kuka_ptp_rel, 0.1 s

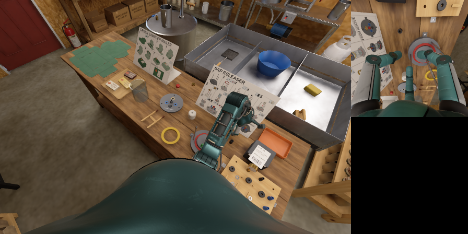R joints 31 26 97 -25 -91 -148, 462 -282 208, -1 0 -100, -33 94 1, 40, tips 0 -28 152, 24 14 153, -25 14 152. Torso joints 781. Base. Head 1 57. Camera 100 1 862, 54 1 -84, 3 -100 0

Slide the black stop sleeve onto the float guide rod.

PTP_REL {A1 1.54, A2 0.69, A3 -4.76, A4 0.52, A5 4.14, A6 0.75}
